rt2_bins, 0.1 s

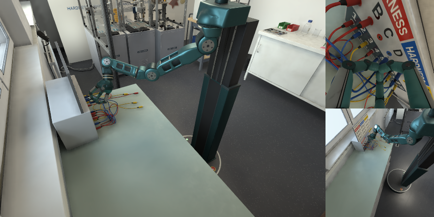R 674 -232 136, 68 0 -73, 36 -87 34, 1, tips 0 -10 137, 5 3 134, -9 5 137. Base. Camera 753 685 792, -40 -65 -64, -86 50 2

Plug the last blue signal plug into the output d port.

0 128 128 127 128 128 128 255 128 128 128 128 128 128 128 128 128 128 128 128
